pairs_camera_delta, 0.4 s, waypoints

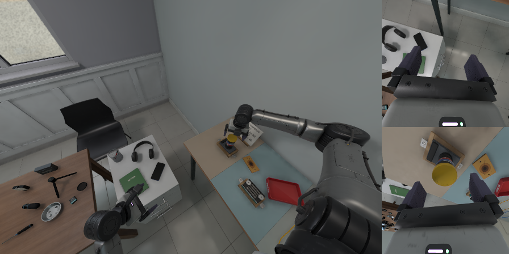R 252 45 741, 0 61 79, 96 23 -18, 94. L -190 300 539, 42 4 90, 65 68 -33, 94. Base. Camera 770, 0 -64 -77

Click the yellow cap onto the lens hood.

R: position x=+0 y=-8 z=-41 rotation rx=+11.2 ry=-0.4 rz=+0.2 | L: position x=+1 y=+0 z=+0 | base forward=+0 left=+0 turn_left=+0.0
